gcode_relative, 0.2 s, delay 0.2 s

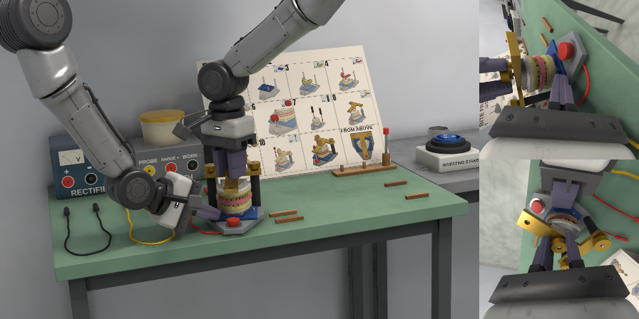R -38 6 956, 0 -1 -100, 87 49 -1, 24. L -49 56 882, 18 -86 -48, -11 46 -88, 0. Base. Camera -1326 369 1337, 93 -27 -26, -30 -95 -6

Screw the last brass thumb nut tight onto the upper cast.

T1 G91 G1 X0.0 Y0.4 Z-0.1 A-0.1 B0.0 C-0.4 S39.1
